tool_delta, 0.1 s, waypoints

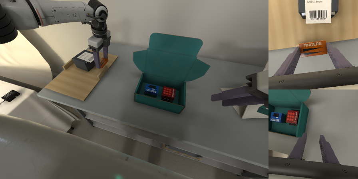R 321 323 202, -20 90 38, 91 31 -26, 39. L -193 380 508, -20 98 8, 33 -1 94, 78. Base. Head 17 52. Camera 484, 0 79 62, 100 0 0

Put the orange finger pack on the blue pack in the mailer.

R500500500 L447460478491499547492 B500500500 E495498
